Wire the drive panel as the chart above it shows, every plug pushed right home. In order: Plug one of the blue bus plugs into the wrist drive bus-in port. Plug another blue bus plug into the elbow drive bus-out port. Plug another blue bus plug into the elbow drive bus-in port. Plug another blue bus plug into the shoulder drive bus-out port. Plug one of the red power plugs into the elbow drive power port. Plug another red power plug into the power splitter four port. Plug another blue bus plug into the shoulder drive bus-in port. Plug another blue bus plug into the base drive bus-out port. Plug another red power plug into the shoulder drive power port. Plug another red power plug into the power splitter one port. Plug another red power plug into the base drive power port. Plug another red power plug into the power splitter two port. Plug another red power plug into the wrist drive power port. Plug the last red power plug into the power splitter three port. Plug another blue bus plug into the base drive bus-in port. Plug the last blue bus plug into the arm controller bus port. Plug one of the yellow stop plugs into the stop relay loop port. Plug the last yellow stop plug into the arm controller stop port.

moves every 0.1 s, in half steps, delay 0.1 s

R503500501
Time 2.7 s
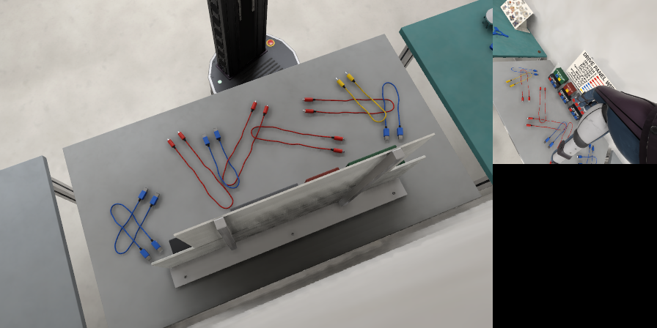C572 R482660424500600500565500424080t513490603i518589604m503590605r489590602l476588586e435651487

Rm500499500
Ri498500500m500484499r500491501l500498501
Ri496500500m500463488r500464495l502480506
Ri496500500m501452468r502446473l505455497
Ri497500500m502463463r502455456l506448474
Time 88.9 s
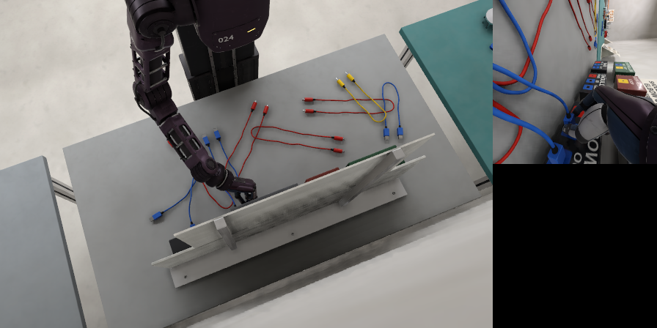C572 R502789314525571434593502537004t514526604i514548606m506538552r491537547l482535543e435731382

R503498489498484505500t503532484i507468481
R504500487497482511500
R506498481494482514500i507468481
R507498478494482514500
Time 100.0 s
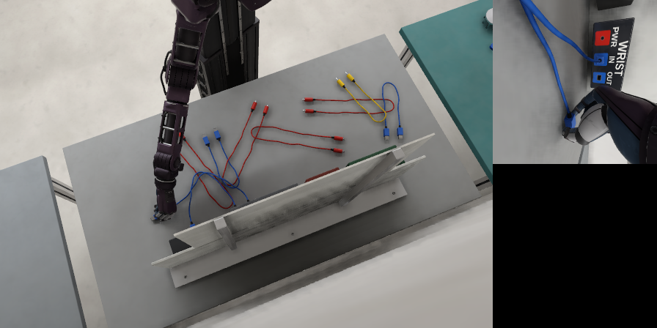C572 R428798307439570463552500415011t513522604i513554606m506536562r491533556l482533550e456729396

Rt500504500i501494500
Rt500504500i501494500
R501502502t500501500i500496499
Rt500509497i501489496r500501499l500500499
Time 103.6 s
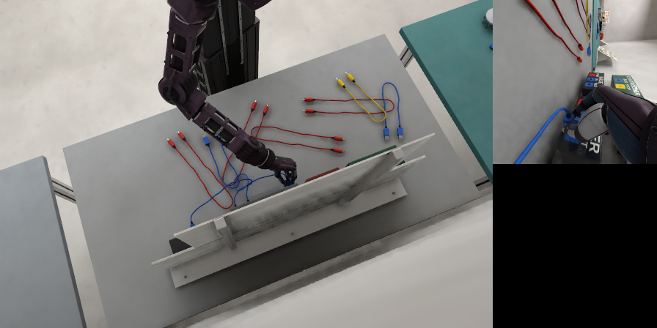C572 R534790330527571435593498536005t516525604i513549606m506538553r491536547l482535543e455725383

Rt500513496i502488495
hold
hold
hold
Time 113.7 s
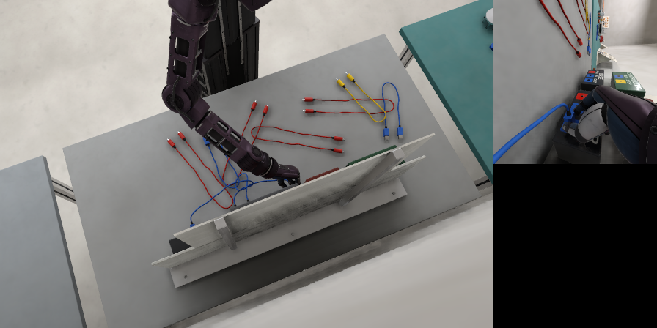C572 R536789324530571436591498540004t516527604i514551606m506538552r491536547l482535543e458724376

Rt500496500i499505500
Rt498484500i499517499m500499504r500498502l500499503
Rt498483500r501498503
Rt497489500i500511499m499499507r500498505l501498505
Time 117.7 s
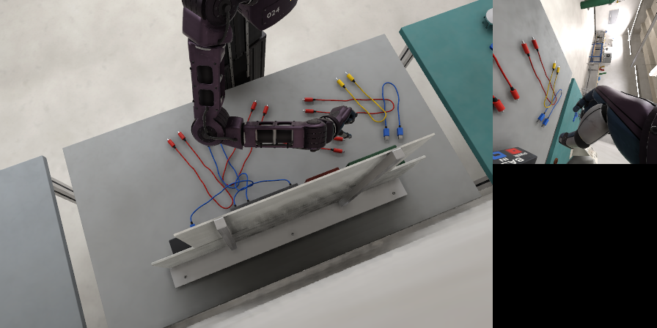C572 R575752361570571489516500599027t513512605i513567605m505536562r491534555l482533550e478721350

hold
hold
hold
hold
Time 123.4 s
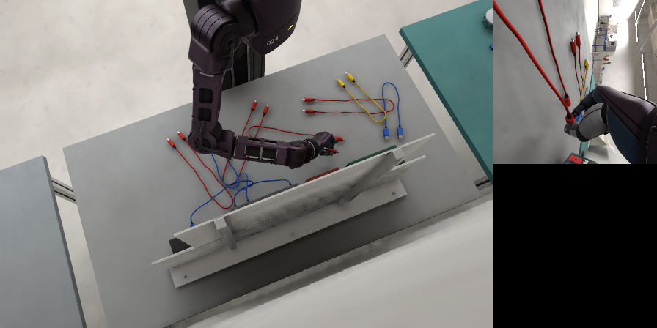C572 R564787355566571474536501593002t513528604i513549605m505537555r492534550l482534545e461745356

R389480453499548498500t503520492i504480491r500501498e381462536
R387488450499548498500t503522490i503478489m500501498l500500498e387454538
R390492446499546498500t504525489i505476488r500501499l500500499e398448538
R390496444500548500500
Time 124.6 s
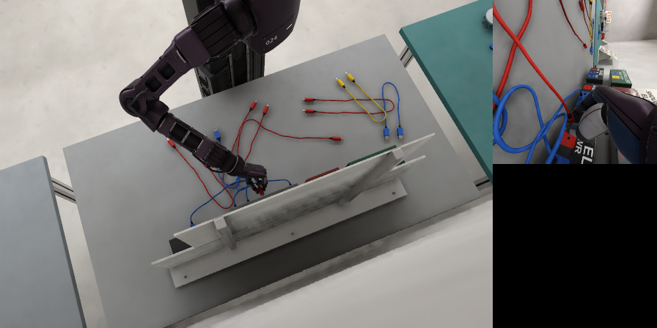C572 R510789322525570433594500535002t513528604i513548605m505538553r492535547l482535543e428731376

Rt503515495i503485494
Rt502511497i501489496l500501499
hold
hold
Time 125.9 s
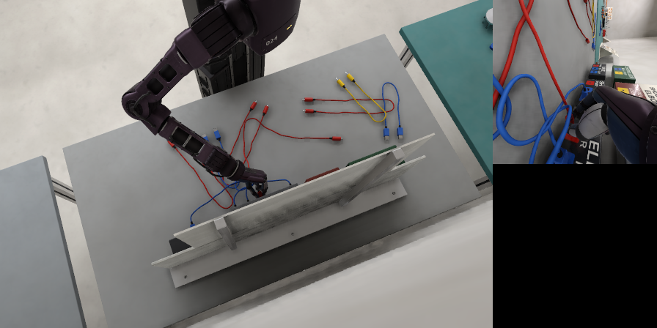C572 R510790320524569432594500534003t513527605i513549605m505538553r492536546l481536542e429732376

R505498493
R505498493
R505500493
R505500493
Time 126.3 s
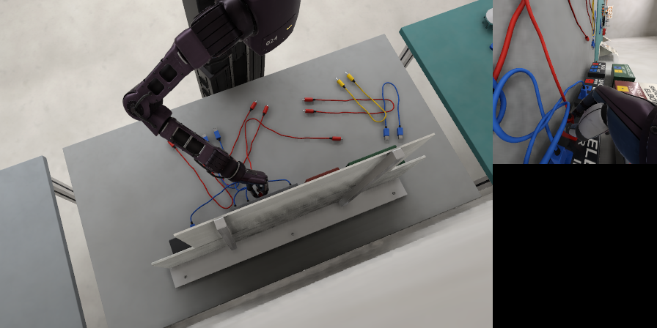C572 R511789319524569432594500533003t513527605i513549605m505538553r492536546l481536542e429732375

R505500493
R504500495
R504500494
R505498493
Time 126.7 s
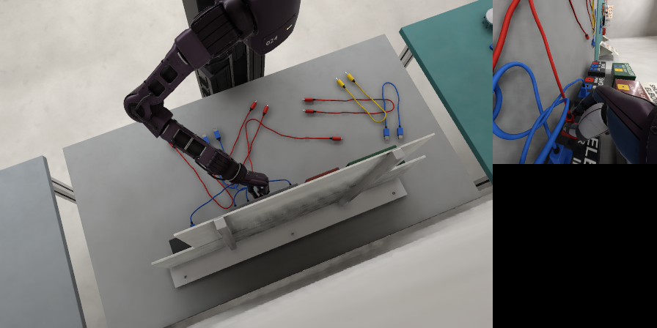C572 R511789318524569432594500533003t514528605i513549605m505538553r492536546l481536542e430733374

R505498493t502513495r499500501
Rt502516494i503486494l500500501
Rt501518493i503483493
Rt501520492i503480491
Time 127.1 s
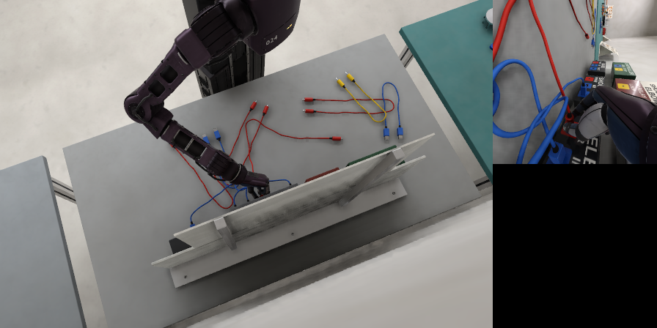C572 R512789317524569432594500533002t515528604i514549605m505538553r491536547l481536543e430733373

Rt501522490i503478489
R503500496498498501500t502526487i505474486
R501500497500494500500t502526487i503473485
R502500495499490503500
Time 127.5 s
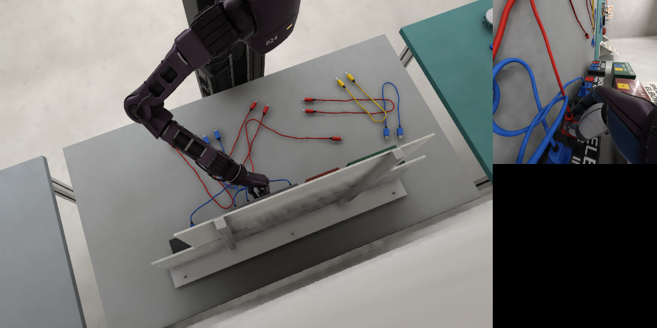C572 R512789317525569432594500534001t514529604i514549605m505538553r491536547l481536543e429731371

R502500490497484508500
R503500485495482512500
R504498482494484514500
R506498481494484514500
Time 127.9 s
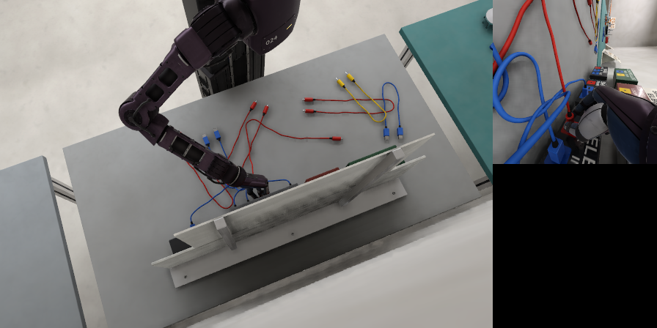C572 R511789316528569433590505543001t514529603i514549605m505538553r491536547l481536543e429727365

R507498478493484513500e508490471
R508500476494488510500e510494475
R509498473495494507500
R509498478t500523489
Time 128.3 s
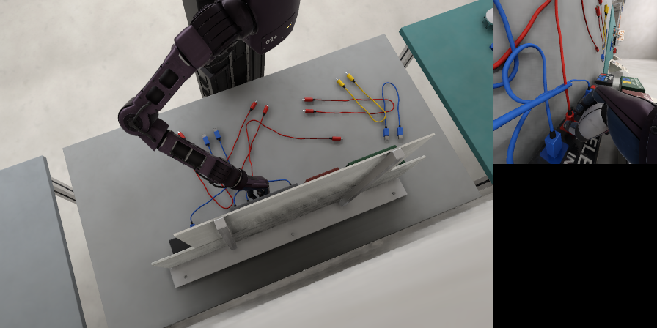C572 R512789315529570434585514551001t516531603i514550605m505538553r491536547l481536543e430725360

hold
R506500486500504496500t498521491
R504500494503514487500
R503500501504520482500
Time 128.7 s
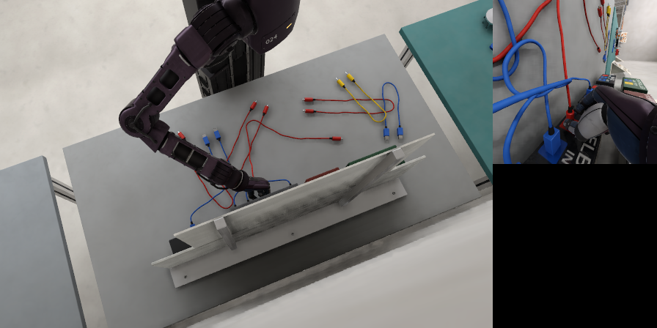C572 R512789314528570434585514551000t518532602i514551606m505538553r491536547l481536543e430725360

R501500506505520484500
R501500506503514487500t498522490i505470484
hold
R502500504501502497500t500520491i505473486
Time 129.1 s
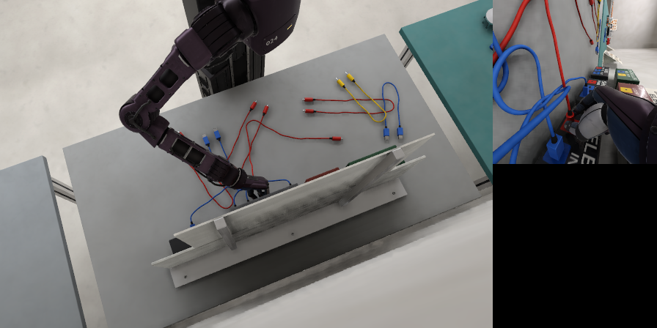C572 R512789315528569433591504541001t514531603i514550605m505538553r491536547l481536543e429728365

R503498501t500516493i504476489
R503498501t501519492i505474487
Rt500516494i504479491
Rt500506499i501493498
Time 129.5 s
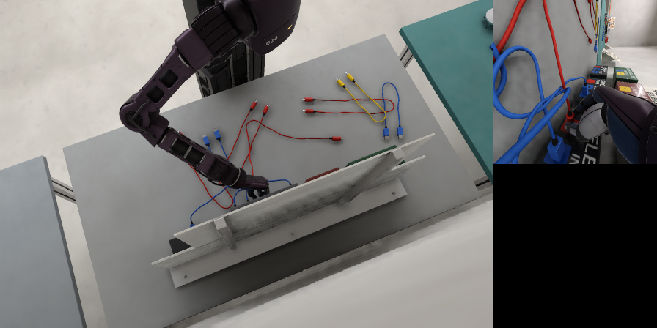C572 R512789315528569433591503541001t513530603i513550605m505537553r491536547l481536543e429728365

R501498502t500499500i500501500
Rt500497500i500503500
Rt500495500i500505500
Rt500482500i500516499m500499504r500498502l501499503
Rt500484500r500499503l501498504
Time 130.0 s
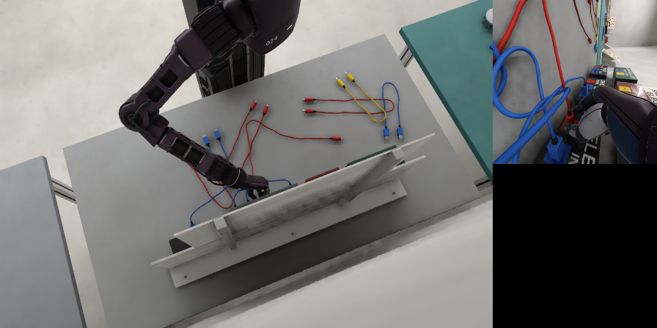C572 R512789315528569433591503541007t513526604i513555606m505537553r491536547l481536543e429727365

Rt499488500i499511499m500499507r500498505l500499503
Ri500503500m500500505r500499503l501498503
Rt499497501m500500505r500500502
Rt499497501r500500502l501499502
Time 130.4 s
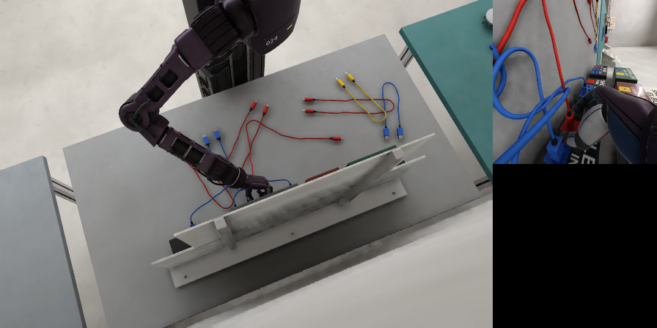C572 R512789316528569433591503541025t513514604i513568605m505536560r491534552l482533547e429728365

Rt500496501m500500502
R502498504r500500502l500500502
R498484523
R497468547500498500500t501496500r500500502
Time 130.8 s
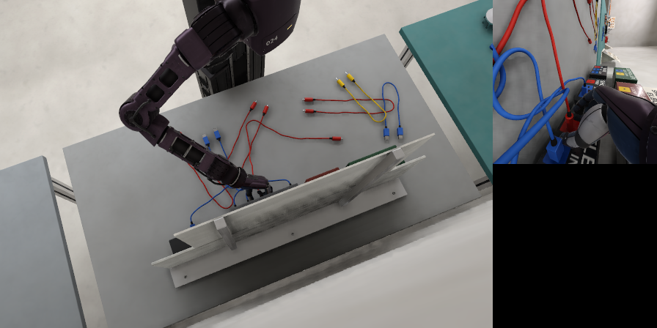C572 R512788317528569433591503541028t512511605i513567605m505536562r491534554l482533550e428728367

R512458572500486500500t501499500
R536456587500474500500t500501499
R562466590500464500500e505502493
R579476585502458499500t500501500e523516475
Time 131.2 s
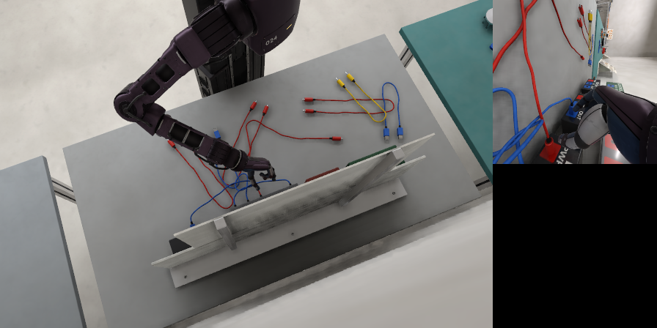C572 R517780333537569438584503554028t513511604i513567605m505536562r491534555l482533550e426727372

R592484579502454499500e541530461
R597490576504454500500e557540458
R602496572504454500500e573548458
R602498569502454499500
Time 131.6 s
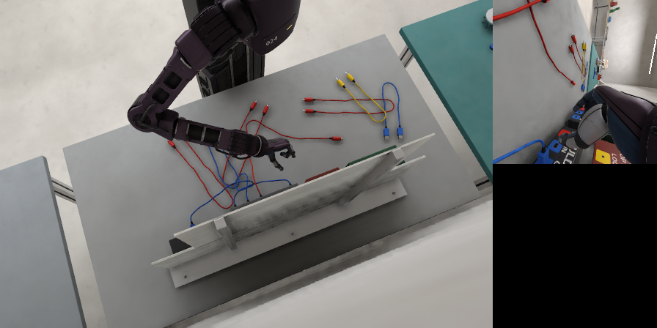C572 R536778348554570453564502577028t513511605i513567605m505536562r491534555l482533550e436735365

R606504567502454499500
R605508565503454501500
R606514563503452501500
R607518560503448501500e625536472
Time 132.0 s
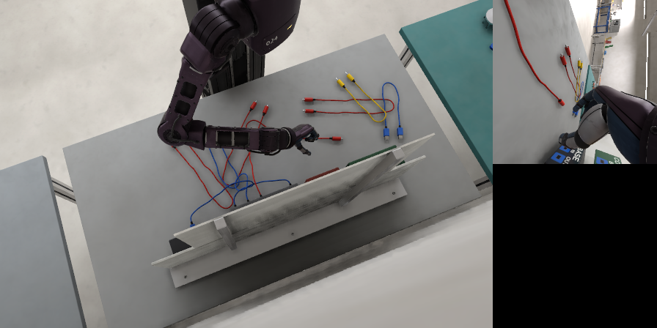C572 R557780361566570472538502593028t513511605i513567605m505536562r491534555l482533550e456744358

R596528552503448501500
R584536545503452501500
R556544530503468501500
R531544518503484501500
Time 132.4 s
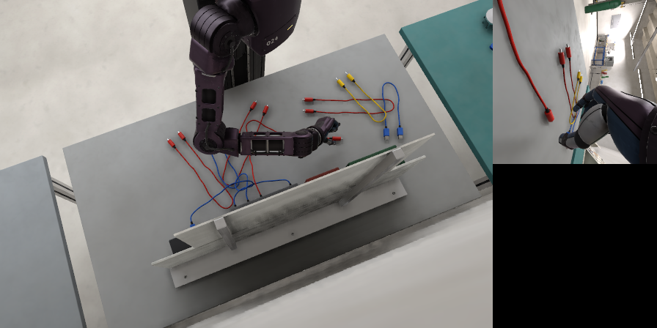C572 R572785370570571493510501600028t513511605i513567605m505536562r491534555l482533550e474748355

R511530508
R504512503
R501502502
hold
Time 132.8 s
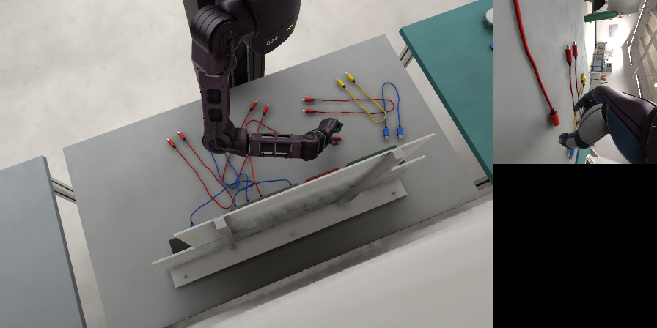C572 R575790371570571496506500600028t513511605i513567605m505536562r491534555l482533550e480749356

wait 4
R499500503
hold
hold
hold
R503508501t500505500i500495500
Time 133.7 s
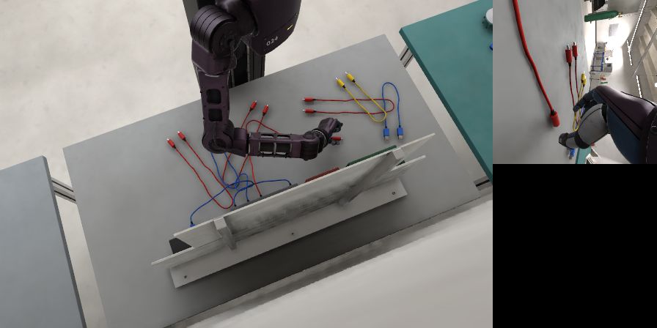C572 R575790371570571496506500600028t513511605i513567605m505536562r491534555l482533550e480749356

R503518501497500499500
R504526500i500495500
R503528501t500505500i500495500
R503526501t500504500i500495500
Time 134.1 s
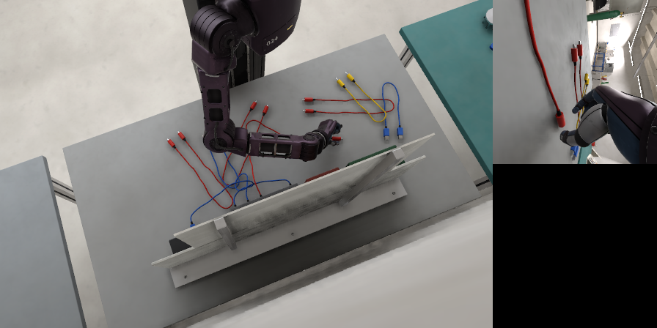C572 R575795371571571495506501600020t513516605i513562605m505536562r491534555l482533550e481750357

R501522502t500505500i500495500
R501516502t500505500i500495500
R501510502t500505500i500495500
Rt500505500i500495500
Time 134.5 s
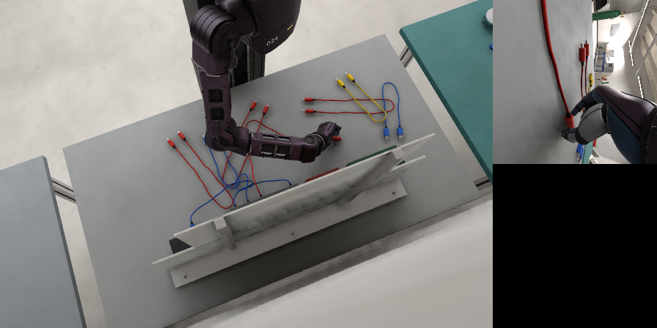C572 R575798371571571495506501600012t513522605i513556605m505536562r491534555l482533550e482750358

R503502501t500505500i500495500
Rt500506500i500495500
Rt500506500i500494500
Rt500506500i501494500
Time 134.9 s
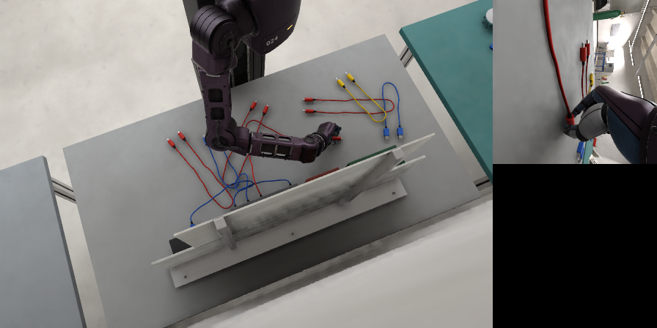C572 R575798371571570495506501600004t512527605i513552606m505536562r491534555l482533550e482750358

Rt501505498i501495498
R500502500t501514495i502487495m500500498r500500498l500500498
Rt503522491i504479490m500500497l501500498
Rt502521492r500500497
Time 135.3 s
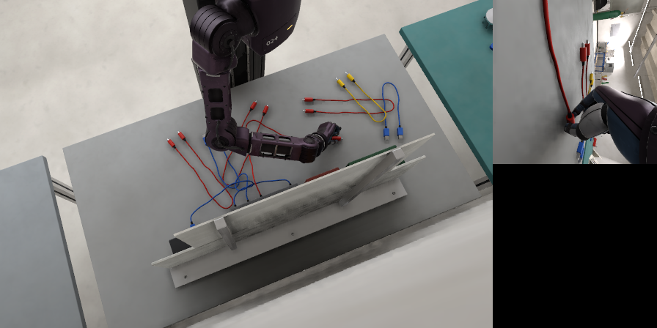C572 R575798371571570495506501600001t513529604i513550605m505536561r491534554l482533549e482750358

Rt502522491i504478490m500500497l501501498
Rt503523490i505477489m500500497r500500498
R499488498t503525489i505475488r500500498l500500498
R495468494t503525488i505475487m500500497r500500498l500500498
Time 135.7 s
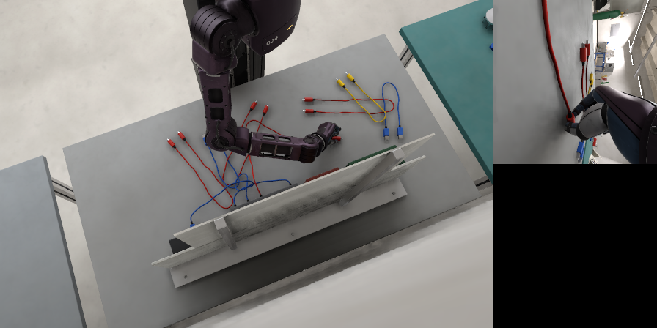C572 R575798371571571495506501600001t512530604i513550605m505537557r491534552l482533547e481750358

R490442489t502518493i503481492r500500498
R486428487t501511496i502488496m500500497r500500498l500500498
R487428488t502512496i500486495r500501498l500501498
R491438491t505514495i495484493m500501498r500501498
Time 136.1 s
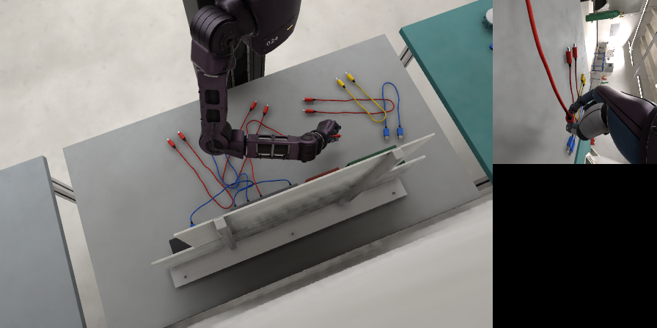C572 R572785368571571495506501600001t510530604i516550606m505537554r492534549l482533545e477747353

R495458496t507517493i500481491r500501498
R499480498t506516494i503484493m500501499l500501499
R501494502t503512496i501488496r500501499
Ri497488495r500501499
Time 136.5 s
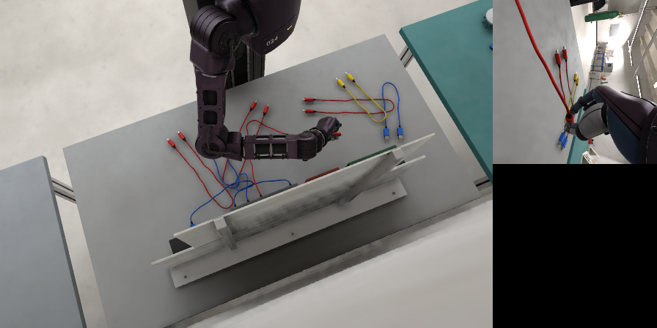C572 R572780367571571495506501600002t513529604i516550605m505538553r492535548l482535543e476746351

Rt503512496i499488495
hold
hold
B498498497
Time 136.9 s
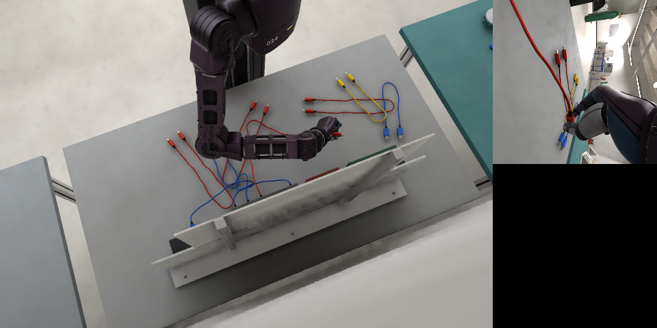C572 R571780367571571495506501600002t515529604i513550605m505538553r492536547l482535543e476746351

B491492488
B480482474
Rt500512496i502488496 B470474461
B462467450
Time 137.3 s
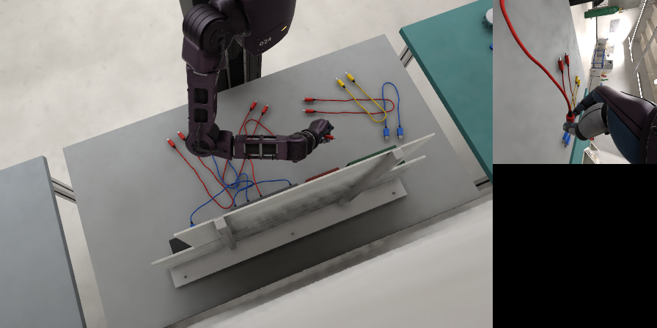C572 R558780364570571490513501599002t515529604i513550605m505538553r492536547l482535543e460746355

B457463443
B454461440
B455462441
Rt499512496 B460466447
